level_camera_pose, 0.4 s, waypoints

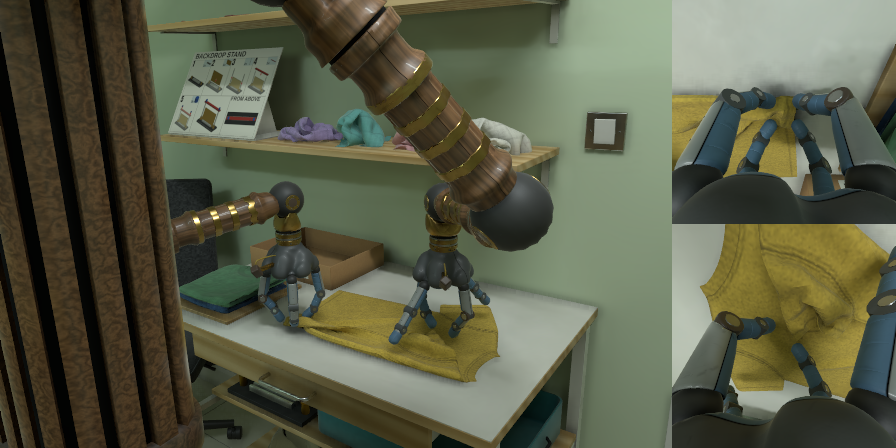R 214 579 1162, 0 100 0, -60 0 80, 41, tips 0 -30 179, 145 0 158, 0 30 179, -146 0 157. L -125 584 1261, 0 100 0, -99 0 -12, 41, tips 0 31 179, 30 0 179, 0 -30 179, -30 0 179. Base. Camera 617, -1 28 96, 100 4 0
R554645541500600500440500580041t500500500i500500500m500500500r500500500 L469646565500600500401500488041t500500500i500500500m500500500r500500500 B500500500

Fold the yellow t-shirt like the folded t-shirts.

R556642543500600500440500580042i502500498m500501500 L476645574500600500401500488041t500501500i501500500m500499500r499500500
